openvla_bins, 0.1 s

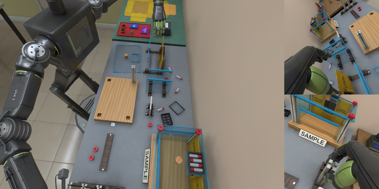R -169 383 614, 0 26 97, 100 9 -3, 17, tips 15 29 124, 24 62 125, 6 61 125, -10 40 64, -21 39 58. L 82 -406 962, -2 62 79, -4 -79 62, 96, tips 15 12 123, 21 -106 124, 4 -106 125, -13 -107 122, -28 -104 102. Base. Camera 892, 3 -55 -83

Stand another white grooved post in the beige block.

128 128 128 128 128 128 5 128 128 128 128 128 128 128 128 128 128 128 127 129 128 127 128 128 128 128 128 128 255 128 128 128 128 128 128 128 128 128 128 128 128 128 128 128 128 128 128
